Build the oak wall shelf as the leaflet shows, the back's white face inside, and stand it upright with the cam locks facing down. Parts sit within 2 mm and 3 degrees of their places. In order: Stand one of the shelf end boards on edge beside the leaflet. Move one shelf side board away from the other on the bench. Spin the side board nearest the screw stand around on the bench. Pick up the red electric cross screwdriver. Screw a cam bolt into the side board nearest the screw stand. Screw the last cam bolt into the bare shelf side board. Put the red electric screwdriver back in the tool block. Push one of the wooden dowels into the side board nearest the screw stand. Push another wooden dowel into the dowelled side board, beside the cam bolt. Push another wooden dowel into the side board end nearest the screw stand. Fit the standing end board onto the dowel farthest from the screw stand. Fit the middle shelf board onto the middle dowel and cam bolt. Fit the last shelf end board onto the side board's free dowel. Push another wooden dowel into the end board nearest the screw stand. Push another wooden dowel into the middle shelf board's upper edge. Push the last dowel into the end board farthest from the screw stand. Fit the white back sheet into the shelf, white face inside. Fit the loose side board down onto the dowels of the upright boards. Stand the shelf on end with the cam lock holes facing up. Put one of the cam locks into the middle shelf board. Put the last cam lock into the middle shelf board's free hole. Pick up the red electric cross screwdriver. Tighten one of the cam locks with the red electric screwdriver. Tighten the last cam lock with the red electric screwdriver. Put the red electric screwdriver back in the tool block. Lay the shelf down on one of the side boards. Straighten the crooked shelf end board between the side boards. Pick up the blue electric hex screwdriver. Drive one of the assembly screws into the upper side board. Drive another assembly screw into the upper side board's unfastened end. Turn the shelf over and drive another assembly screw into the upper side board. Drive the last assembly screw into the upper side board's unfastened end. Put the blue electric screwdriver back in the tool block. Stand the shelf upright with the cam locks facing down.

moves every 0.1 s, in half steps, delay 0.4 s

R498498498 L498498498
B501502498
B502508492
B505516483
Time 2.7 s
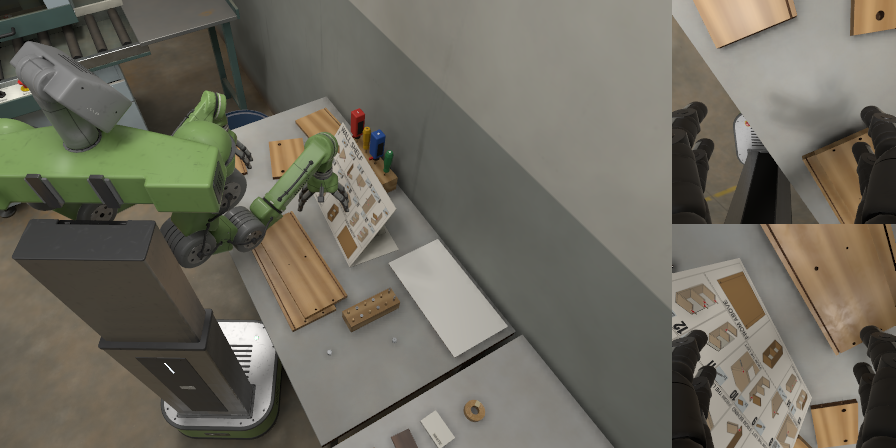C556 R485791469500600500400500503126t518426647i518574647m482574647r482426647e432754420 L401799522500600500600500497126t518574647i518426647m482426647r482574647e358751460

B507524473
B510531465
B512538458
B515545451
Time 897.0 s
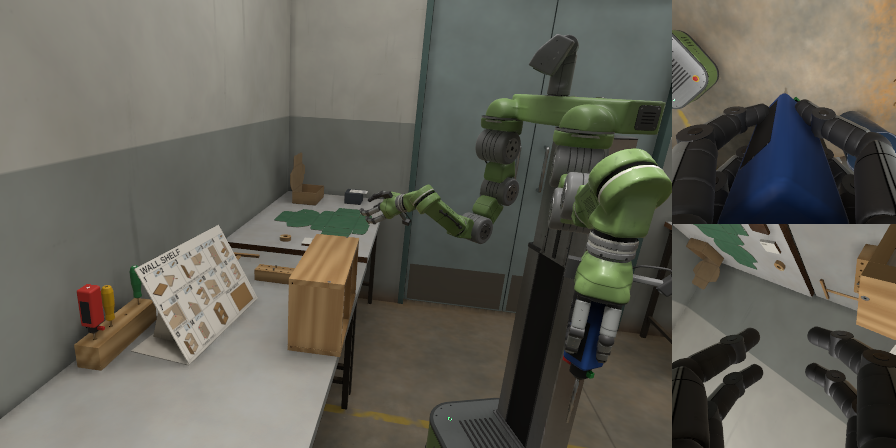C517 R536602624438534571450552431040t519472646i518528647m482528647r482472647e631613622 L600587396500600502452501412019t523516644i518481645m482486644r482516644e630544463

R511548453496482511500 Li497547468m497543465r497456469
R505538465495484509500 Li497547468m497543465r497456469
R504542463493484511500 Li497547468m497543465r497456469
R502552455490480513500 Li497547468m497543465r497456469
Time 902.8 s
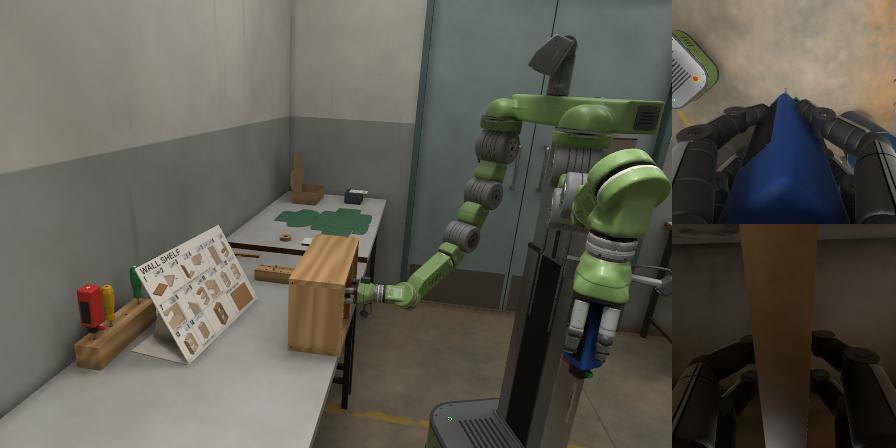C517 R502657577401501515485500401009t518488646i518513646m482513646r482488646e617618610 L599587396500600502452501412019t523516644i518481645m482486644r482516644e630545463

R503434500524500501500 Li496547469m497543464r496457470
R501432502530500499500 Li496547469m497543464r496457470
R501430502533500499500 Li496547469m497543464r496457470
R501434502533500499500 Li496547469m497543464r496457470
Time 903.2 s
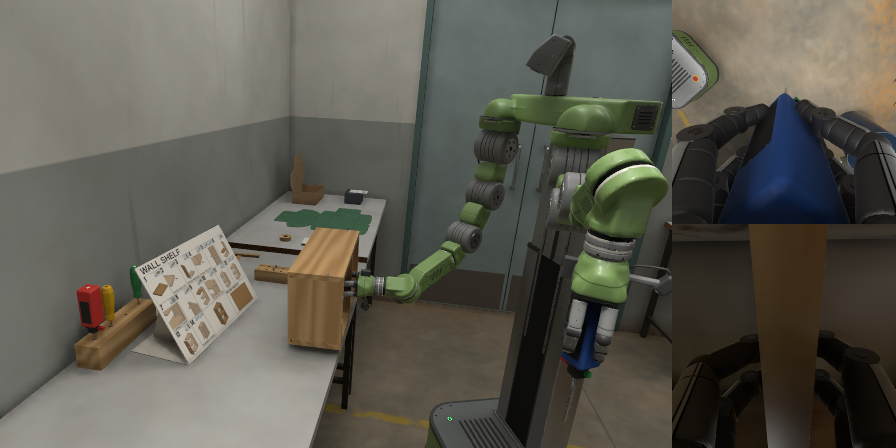C517 R502649577401502515485504401009t519489645i518513646m482513646r482488646e621619613 L599587396500600502452501412019t523516644i518481645m482486644r482516644e630544463

R501436502533500499500 Li496547469m497543464r496457470
R501436502533500499500 Li496547469m497543464r496457470
R504444502534500498500 Li496547469m497543464r496457470
R504448502534500498500 Li496547469m497543464r496457470
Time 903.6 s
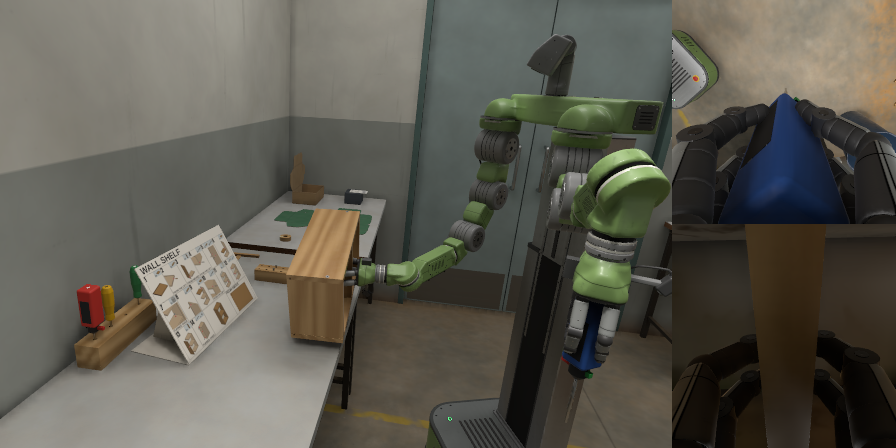C517 R502639577401502515486525404009t519489645i518513646m482513646r482488646e623618615 L599587396500600502452501412019t523516644i518481645m482486644r482516644e630544463

R503452500534500498500 Li496547469m497543464r496457470
R501456502533500499500 L507494505i496547469m497543464r496457470
R503460503532500498500 Li496547469m496543464r496457470
R504466502533500496500 Li496547469m496543464r496457470
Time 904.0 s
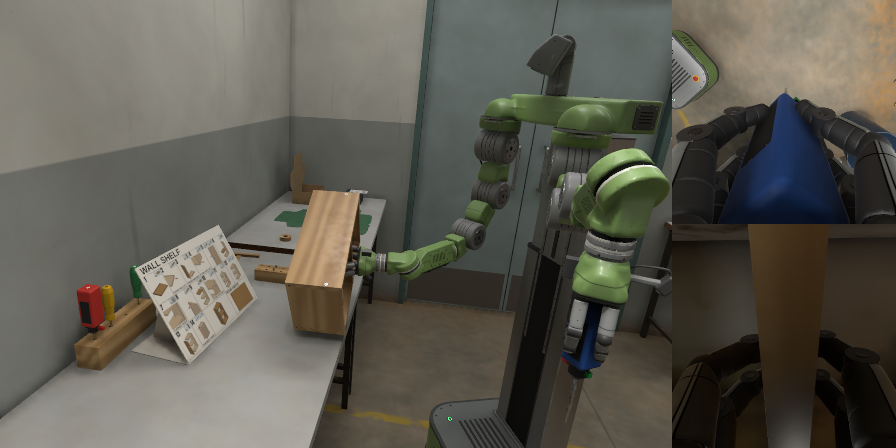C517 R502629577401502515488549414009t519489645i518514646m482513646r482489646e624616616 L599587396500600502452501412019t523516644i518481645m482486644r482516644e630544463

R504470502534500498500 Li496547469m496543464r496457470
R504474502533500499500 Li496547469m496543464r496457470
R504478502533500499500 Li496547469m496543464r496457470
R504484502533500496500 Li496547469m496543464r496457470
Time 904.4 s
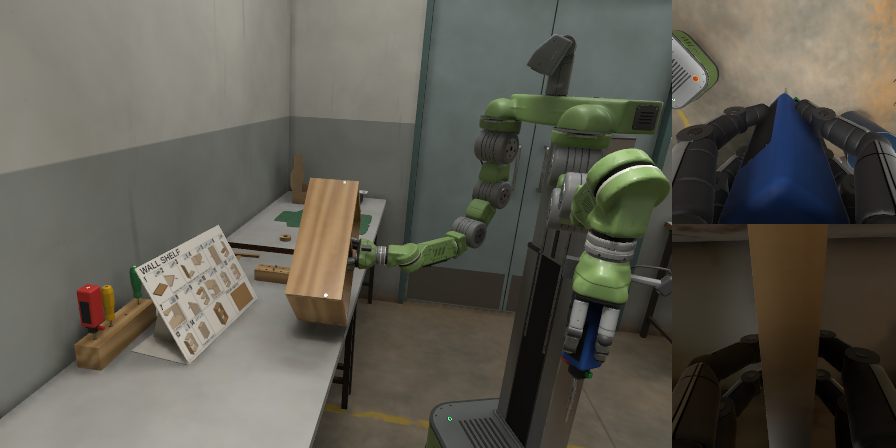C517 R502623577401502515490569429009t519489645i518514646m482514646r482489645e624615616 L599587396500600502452501412019t523516644i518481645m482486644r482516644e630544463

R504486502533500496500 Li496547469m496543464r496457470
R504490505534498498500 Li496547469m496543464r496457470
R504490505534498498500 Li496547469m496543463r496457470
R505488503532500498500 Li496547469m496543463r496457470
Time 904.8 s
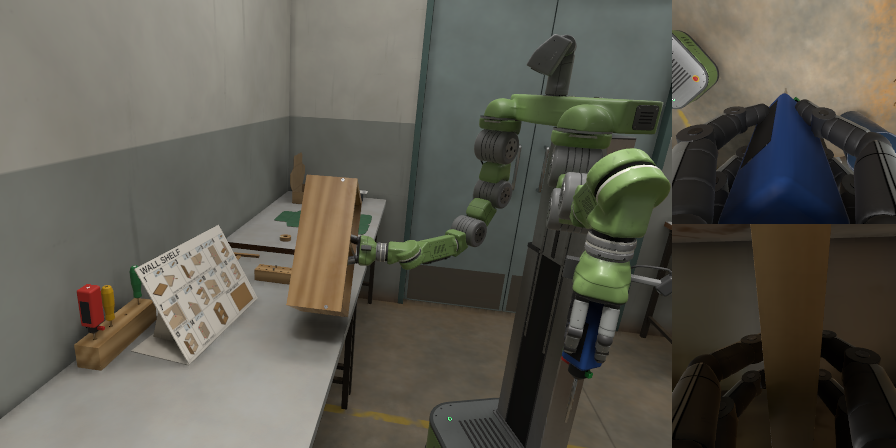C517 R501621577401501515493586449009t519490645i518514646m482514646r482490645e624614616 L599587396500600502452501412019t523516644i518481645m482486644r482516644e630544463

R504486502532500498500 Li496547469m496543463r496457470
R504486502534500498500 Li496547469m496543463r496457470
R504482502534500498500 Li496547469m496543463r496457470
R504484502534500498500 Li496547469m496543463r496457470
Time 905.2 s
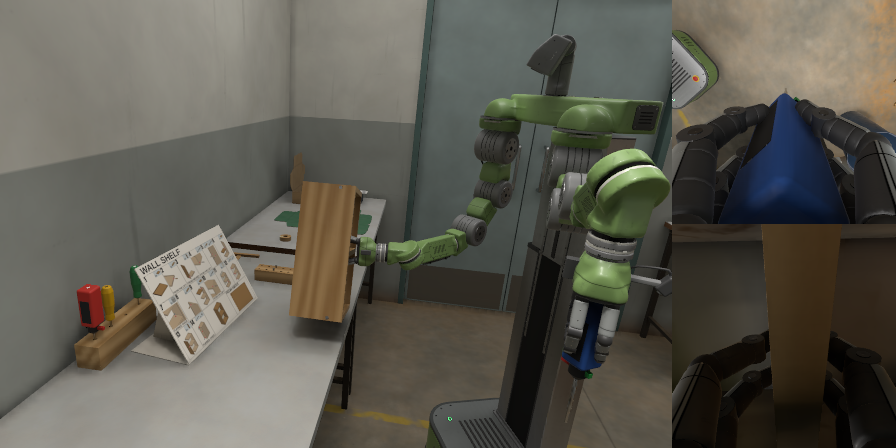C517 R501622577401502515497596473009t519491645i518515646m482515646r482491645e624613616 L599587396500600502452501412019t523516644i518481645m482486644r482516644e630544463

R505486503533500496500 Li496547469m496543463r496457470
R504484505533500496500 Li496547469m496543463r496457470
R503482503533500499500 Li496547469m496543463r496457470
R504484502533500499500 Li496547469m496543463r496457470
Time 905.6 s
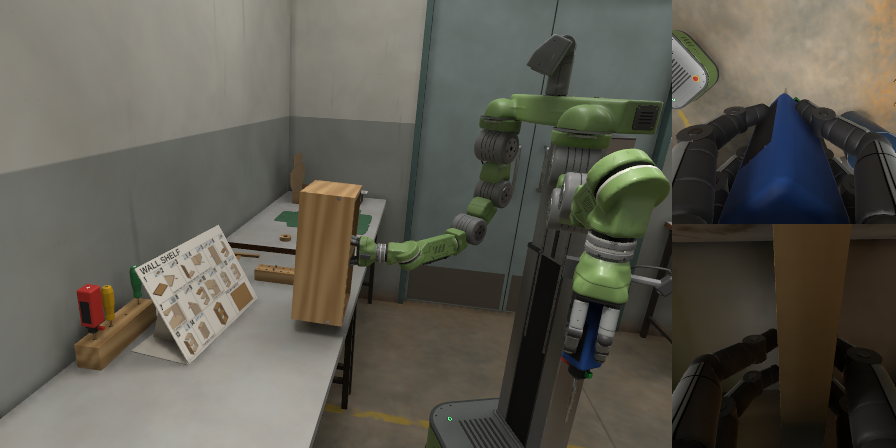C517 R501621577401501515501600498009t518491645i518516647m482516646r482491645e624612616 L599587396500600502452501412019t523516644i518481645m482486644r482516644e630544463

R504480502533500496500 Li496547469m496543463r496457470
R504478502533500496500 Li496547469m496543463r496457470
R505482503534500498500 Li496547469m496543463r496457470
R505484503534500498500 Li496547469m496543463r496457470
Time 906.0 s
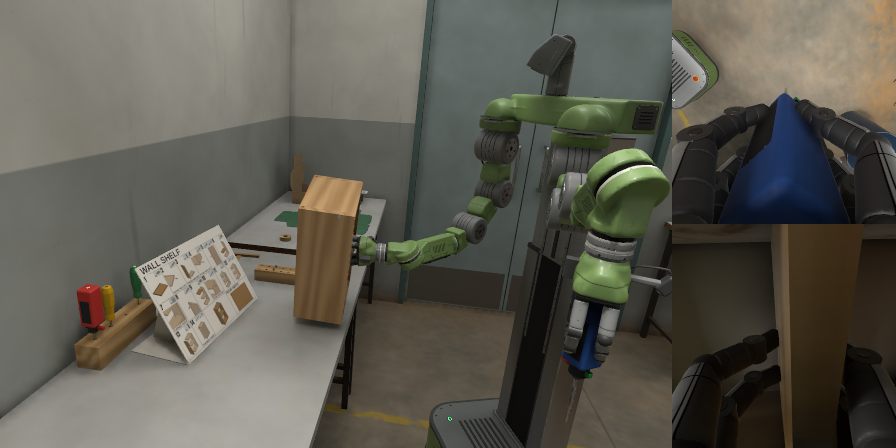C517 R501622577401501515505597523009t518492644i518516647m482517647r482492644e624611616 L599587396500600502452501412019t523516644i518481645m482486644r482516644e630544463

R504490502533500496500 Li496547469m496543463r496457470
R503492503533500496500 Li496547469m496543463r496457470
R503498503534498498500 Li496547469m496543463r496457470
R505502503534498498500 Li496547469m496543463r496457470
